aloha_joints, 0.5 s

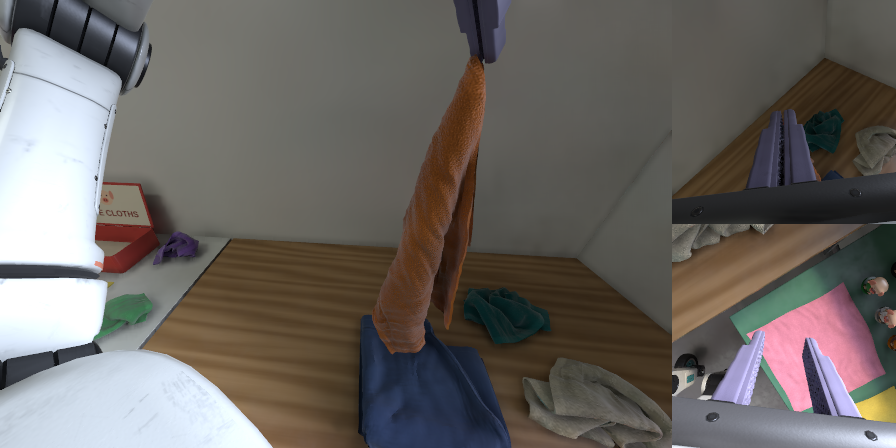R joints 101 77 -97 103 -87 88 -148, 435 -419 992, 8 3 -100, -11 -99 -4, 43. L joints 142 36 -84 98 92 -88 56, 489 114 1422, 81 -14 -57, -17 -98 0, 2. Torso joints 395. Base. Head 38 32. Camera 140 54 1386, 67 52 -53, 61 -79 0
[2.474, 0.628, -1.461, 1.717, 1.609, -1.531, 0.985, 0.02, 1.757, 1.351, -1.690, 1.806, -1.527, 1.535, -2.579, 0.34, 0.395, 0.000, 0.000, 0.000, 0.661, 0.561]

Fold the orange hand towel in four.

[2.471, 0.628, -1.460, 1.712, 1.608, -1.529, 0.978, 0.00, 1.756, 1.351, -1.688, 1.808, -1.528, 1.535, -2.569, 0.34, 0.395, 0.000, 0.000, 0.001, 0.660, 0.561]
